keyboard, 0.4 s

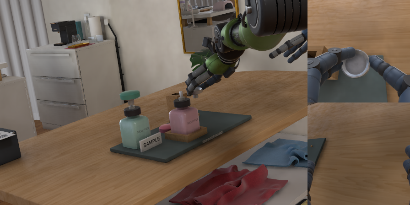R 349 275 1515, -78 55 31, 50 24 83, 126, tips 0 -75 146, 12 74 147, -12 74 147. L 76 313 1403, -64 62 46, 69 19 70, 26, tips 0 22 144, 12 -13 144, -12 -29 147. Base. Camera 407, -3 23 97, 99 14 0

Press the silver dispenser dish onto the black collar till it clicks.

L> a19 r30 s68 k1 e10 j1 x14 thumb 0 5 1 index 0 -3 0 middle 0 -4 1
